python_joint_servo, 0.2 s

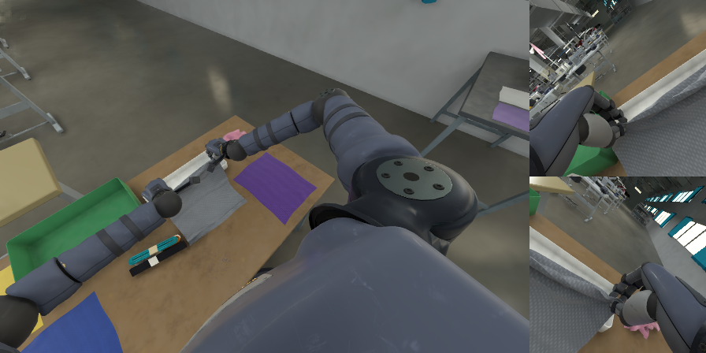R joints 72 44 -109 92 4 -39 96, 630 -198 152, 30 5 -95, 94 14 30, 0, tips 17 44 122, 22 58 125, 4 55 124, -13 51 122, -27 53 110. L joints 60 19 -94 90 5 -78 98, 591 34 151, 29 4 -96, -95 -14 -29, 0, tips 16 -43 123, 22 -55 126, 4 -52 124, -13 -48 121, -27 -50 110. Torso joints 851. Base. Head -40 56. Camera 105 -46 750, 43 -36 -83, -64 -77 0
right.servo_j([1.255, 0.769, -1.899, 1.607, 0.071, -0.676, 1.671])
right.gripper.move(0.000)
right.move_thumb(0.017, 0.044, 0.122)
right.move_index(0.022, 0.058, 0.125)
right.move_middle(0.004, 0.055, 0.124)
right.move_ring(-0.013, 0.051, 0.122)
right.move_little(-0.027, 0.053, 0.110)
left.servo_j([1.041, 0.327, -1.649, 1.570, 0.088, -1.355, 1.702])
left.gripper.move(0.000)
left.move_thumb(0.016, -0.043, 0.123)
left.move_index(0.022, -0.055, 0.126)
left.move_middle(0.004, -0.052, 0.124)
left.move_ring(-0.013, -0.048, 0.121)
left.move_little(-0.027, -0.050, 0.110)
torso.move(0.851)
base.move(0.000, 0.000, 0.000)
head.move(-0.695, 0.976)

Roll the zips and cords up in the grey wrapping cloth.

right.servo_j([1.185, 0.696, -1.857, 1.455, -0.045, -0.618, 1.742])
right.move_thumb(0.018, 0.056, 0.117)
right.move_index(0.021, 0.047, 0.121)
right.move_middle(0.004, 0.051, 0.123)
right.move_ring(-0.013, 0.052, 0.122)
left.servo_j([1.037, 0.297, -1.672, 1.448, 0.033, -1.267, 1.736])
left.move_thumb(0.017, -0.059, 0.117)
left.move_index(0.020, -0.042, 0.121)
left.move_middle(0.004, -0.048, 0.122)
torso.move(0.852)
